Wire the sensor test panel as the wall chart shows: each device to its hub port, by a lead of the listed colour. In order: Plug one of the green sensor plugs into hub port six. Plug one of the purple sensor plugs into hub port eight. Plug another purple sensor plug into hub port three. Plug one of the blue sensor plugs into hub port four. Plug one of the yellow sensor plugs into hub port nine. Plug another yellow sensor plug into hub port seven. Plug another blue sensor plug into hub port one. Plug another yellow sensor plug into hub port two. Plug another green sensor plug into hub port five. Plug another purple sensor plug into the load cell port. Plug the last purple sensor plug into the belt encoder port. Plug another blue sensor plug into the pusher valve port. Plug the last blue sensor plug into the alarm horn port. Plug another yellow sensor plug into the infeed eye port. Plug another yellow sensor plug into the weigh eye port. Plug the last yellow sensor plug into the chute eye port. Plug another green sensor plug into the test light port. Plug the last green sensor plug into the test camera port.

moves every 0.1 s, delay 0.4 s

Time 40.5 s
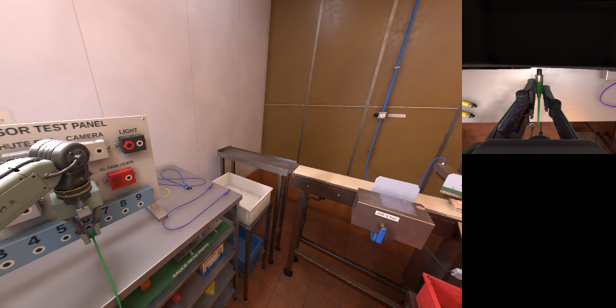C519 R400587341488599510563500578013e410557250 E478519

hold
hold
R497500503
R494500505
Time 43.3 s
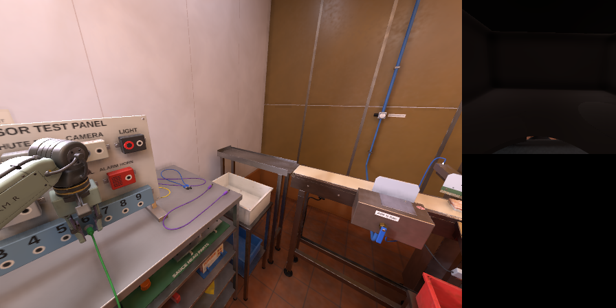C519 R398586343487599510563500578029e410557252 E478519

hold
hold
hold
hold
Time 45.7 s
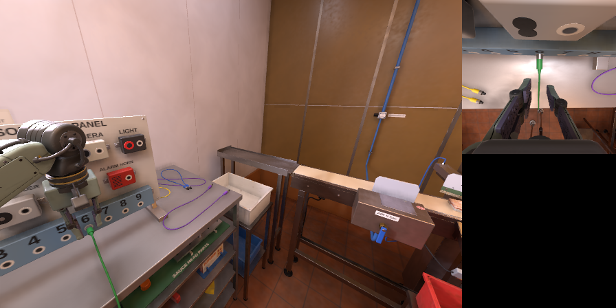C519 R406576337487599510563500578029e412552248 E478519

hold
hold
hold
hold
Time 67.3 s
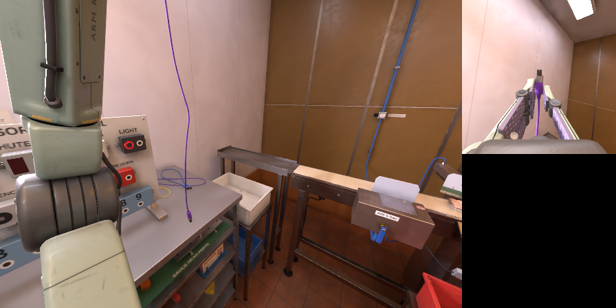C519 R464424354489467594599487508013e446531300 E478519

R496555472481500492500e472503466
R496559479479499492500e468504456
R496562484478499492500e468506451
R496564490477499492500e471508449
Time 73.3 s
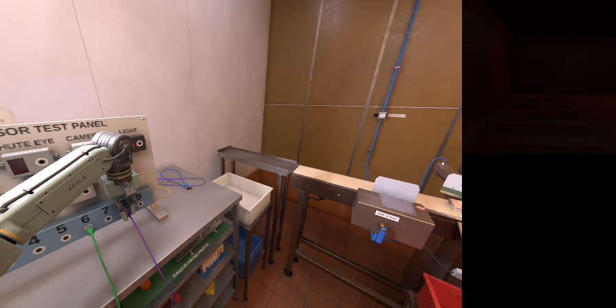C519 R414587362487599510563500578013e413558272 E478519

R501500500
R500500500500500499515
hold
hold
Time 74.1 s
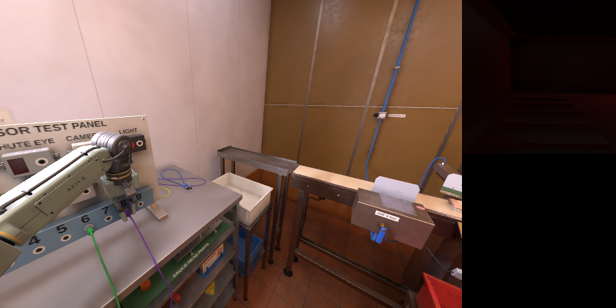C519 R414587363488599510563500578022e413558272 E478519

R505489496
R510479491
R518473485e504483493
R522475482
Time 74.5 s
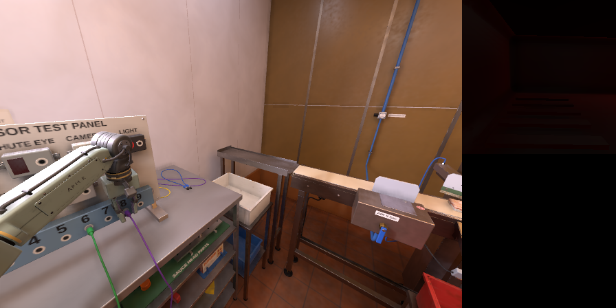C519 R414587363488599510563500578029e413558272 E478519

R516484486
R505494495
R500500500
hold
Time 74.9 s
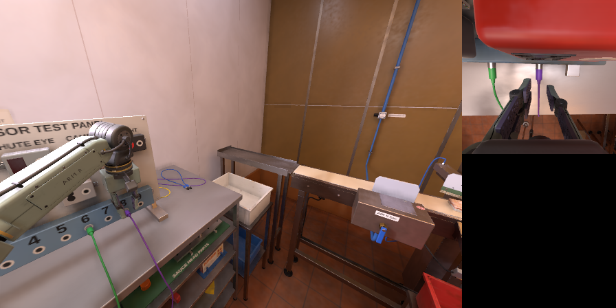C519 R419578358488599510563500578029e414554270 E478519

hold
hold
hold
hold
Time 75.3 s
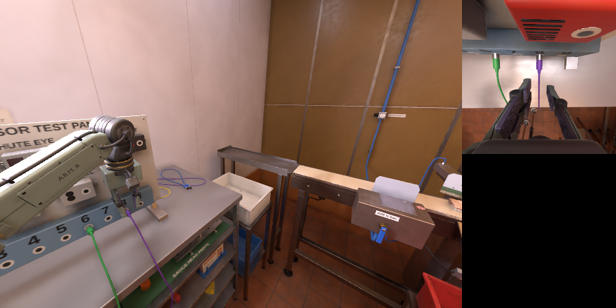C519 R422575356488599510563500578029e414552268 E478519

hold
hold
hold
hold
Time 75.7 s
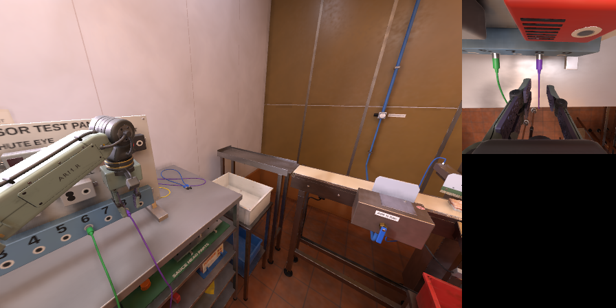C519 R422575356488599510563500578029e414552268 E478519

hold
hold
hold
hold
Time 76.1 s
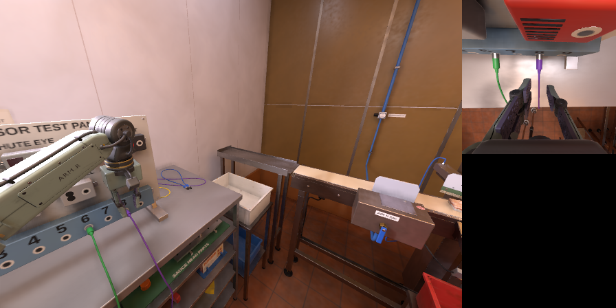C519 R422575356488599510563500578029e414552269 E478519

hold
hold
hold
hold
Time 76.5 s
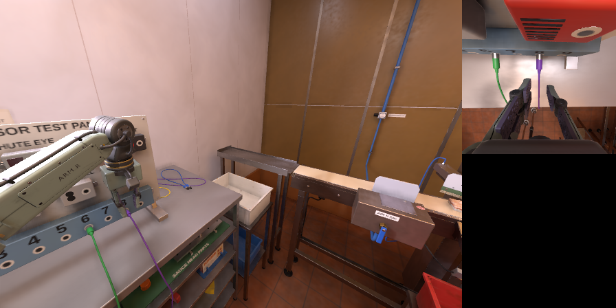C519 R422575356488599510563500578029e414552269 E478519

hold
hold
hold
hold
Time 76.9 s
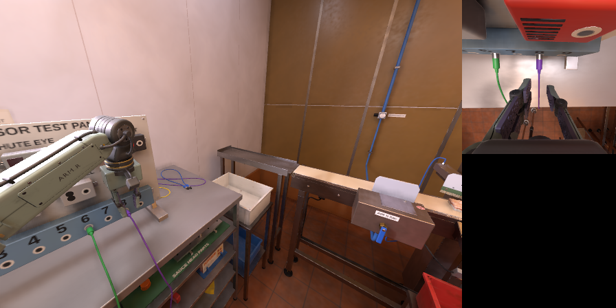C519 R422575356488599510563500578029e414552269 E478519

hold
hold
hold
hold
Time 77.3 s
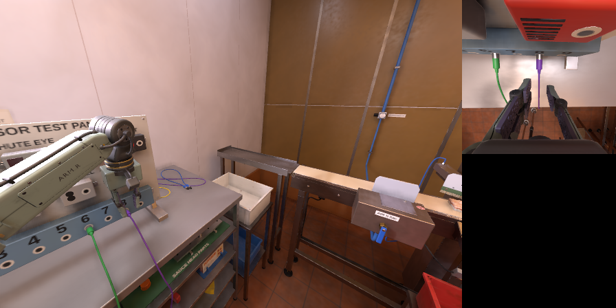C519 R422575356488599510563500578029e414552269 E478519

hold
hold
hold
hold
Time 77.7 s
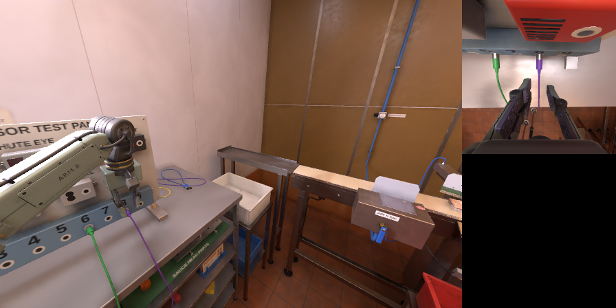C519 R422575356488599510563500578029e414552269 E478519

hold
hold
hold
hold
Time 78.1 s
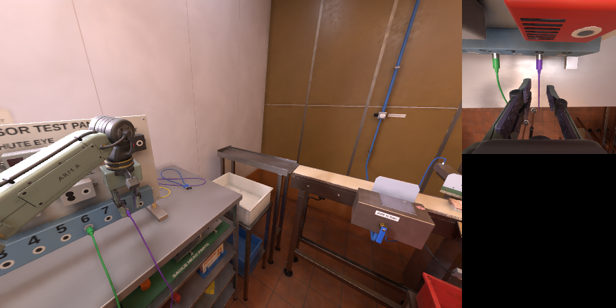C519 R422575356488599510563500578029e414552269 E478519

hold
hold
hold
hold
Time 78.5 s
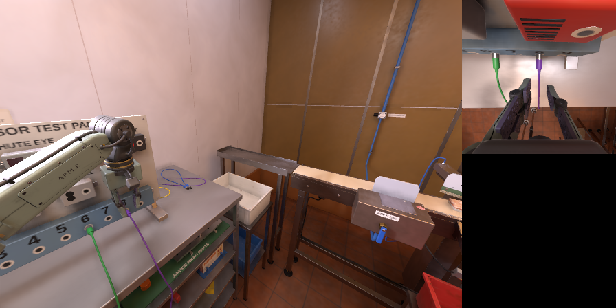C519 R422575356488599510563500578029e414552269 E478519

hold
hold
hold
hold
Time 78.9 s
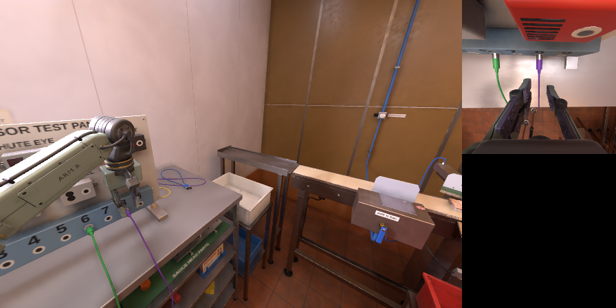C519 R422575356488599510563500578029e414552269 E478519

hold
hold
hold
hold
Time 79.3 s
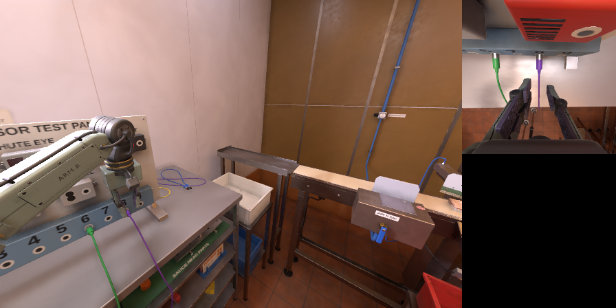C519 R422575356488599510563500578029e414552269 E478519

hold
hold
hold
hold
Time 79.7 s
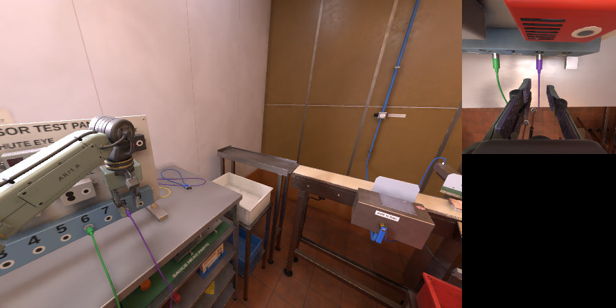C519 R422575356488599510563500578029e414552269 E478519

hold
hold
hold
hold
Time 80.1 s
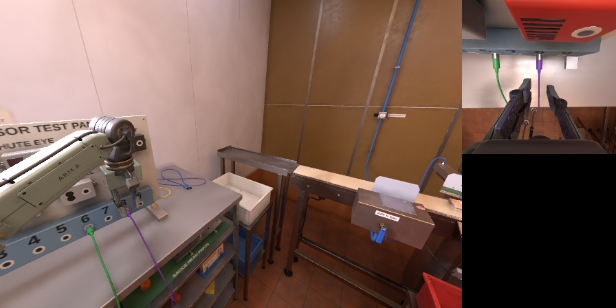C519 R422575356488599510563500578029e414552269 E478519

hold
hold
hold
hold
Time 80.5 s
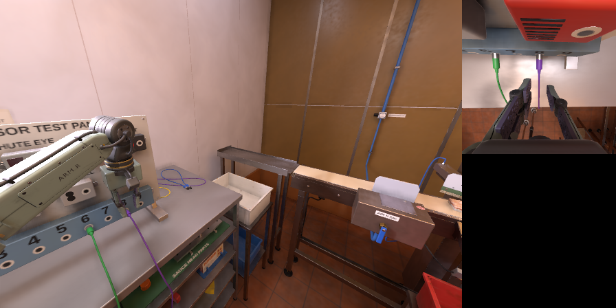C519 R422575356488599510563500578029e414552269 E478519

hold
hold
hold
hold
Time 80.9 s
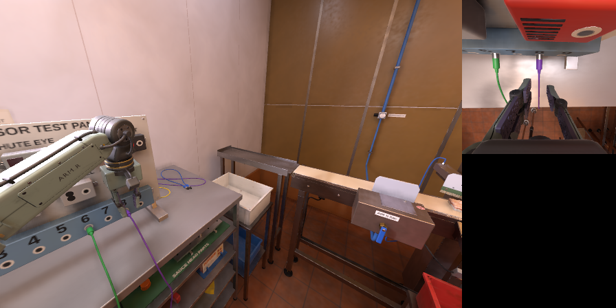C519 R422575356488599510563500578029e414552269 E478519

hold
hold
hold
hold
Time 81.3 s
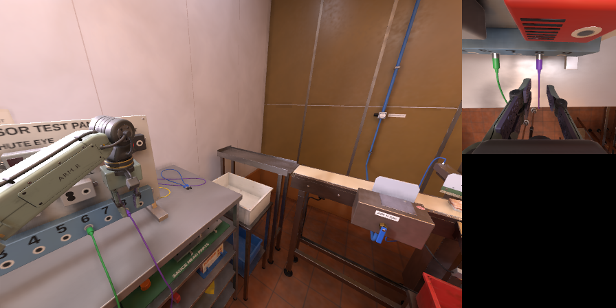C519 R422575356488599510563500578029e414552269 E478519

hold
hold
hold
hold
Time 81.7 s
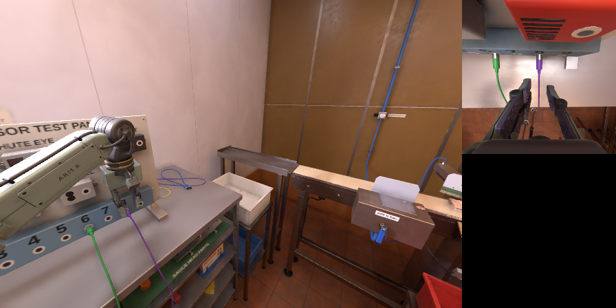C519 R422575356488599510563500578029e414552269 E478519

hold
hold
R500500498500499500500
R500502490501497499500
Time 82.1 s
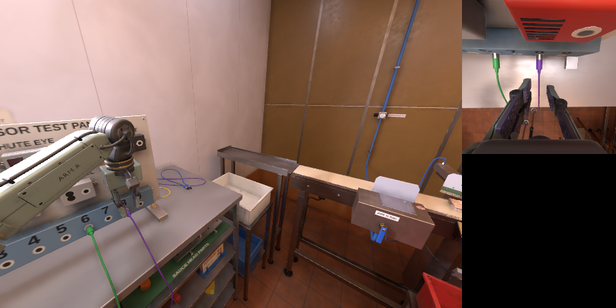C519 R422575356488599510563500578029e414552269 E478519

R500504479502494498500
R499506463504490498500e493499456
R500506453505488498500e496493441
R503503458504491500500e499494449
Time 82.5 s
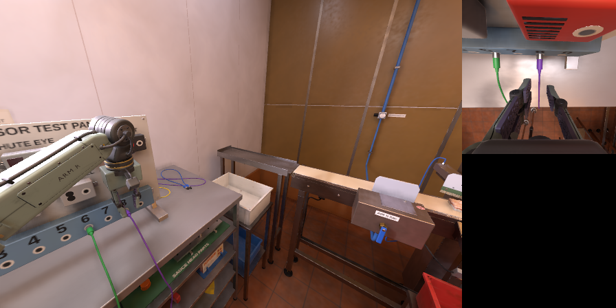C519 R422576355488599510562500578029e414552268 E478519

R505499471503496502500
R505499487
R502500496500500500500
R500500500
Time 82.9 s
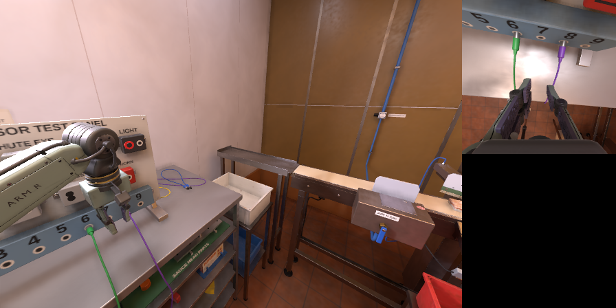C519 R422578338488598515550493586029e412552247 E478519

hold
hold
hold
B501499500
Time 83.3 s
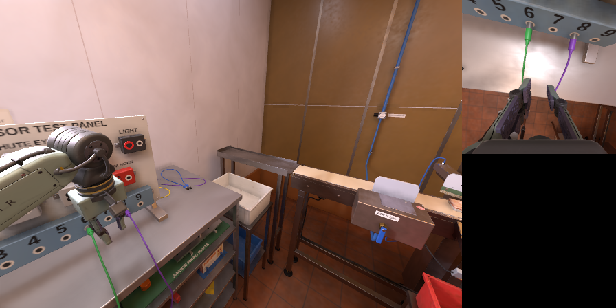C519 R423578335486598517549492587029e412552243 E478519

B505496500
B511491500
B517486500
B523482500
B528478500
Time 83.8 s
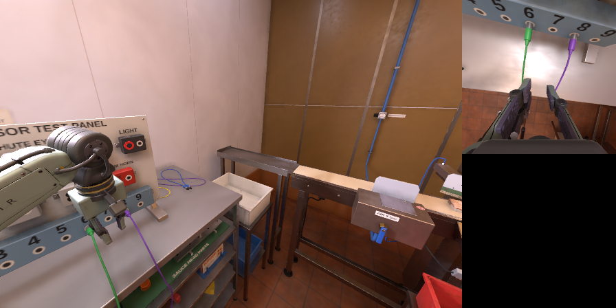C519 R423578335486598516549492587029e412552244 E478519

B534473499
B539469499
B544465499
B546463500
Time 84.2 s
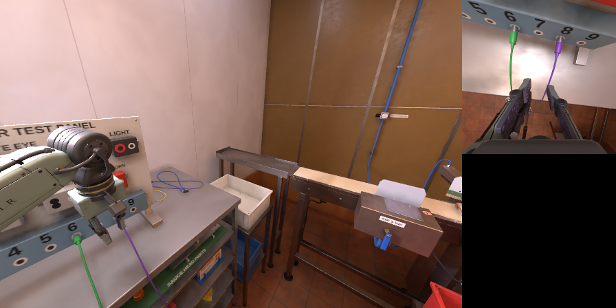C519 R423577335486598516549492587029e411552242 E478519

B549461500
B552459499
B556456499
B557455499
